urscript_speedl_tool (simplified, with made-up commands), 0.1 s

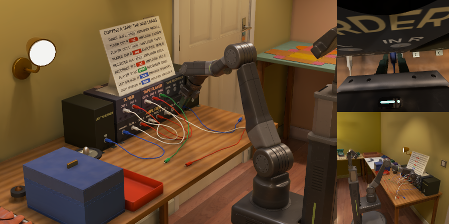R 64 884 2433, -37 88 29, 61 0 79, 23. Base. Camera 1738, 0 35 94, 100 1 0

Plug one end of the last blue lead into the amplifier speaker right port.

speedl(in_tool([-0.001, 0.002, -0.050, -0.02, -0.03, 0.04]), a=5)
rq_move(189)
set_base([0.000, 0.000, 0.00])
